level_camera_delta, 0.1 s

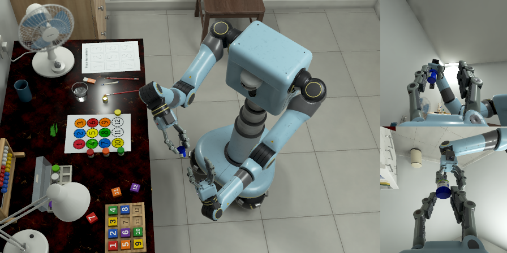R 68 1374 823, 51 54 -67, 81 -4 59, 30. L 134 1405 774, -31 -87 38, 88 -11 46, 60. Camera 1753, 6 83 56, 100 -7 0

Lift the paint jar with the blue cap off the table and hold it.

R534478482494491502483 L500500500500500500500
